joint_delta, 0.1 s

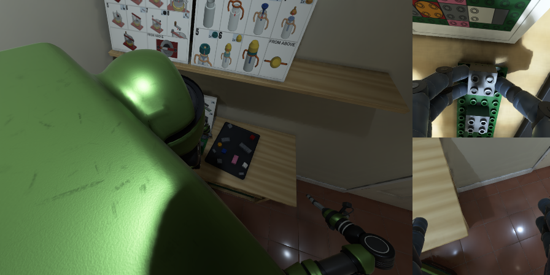R joints 12 6 98 49 -97 45, 598 -200 1054, 62 19 -76, 43 -89 13, 126, tips 0 -75 146, 12 74 147, -12 74 147. L joints 59 10 71 37 -94 69, 349 543 877, 0 1 -100, 65 -76 -1, 28, tips 0 24 144, 12 -22 146, -12 -22 146. Torso joints 815. Base. Head 58 59. Camera 69 58 1805, 27 43 -86, 85 -53 0

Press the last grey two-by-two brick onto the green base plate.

R500499501500500500500 L501501497501501498503t500501500i500500500m500500500 B500500500
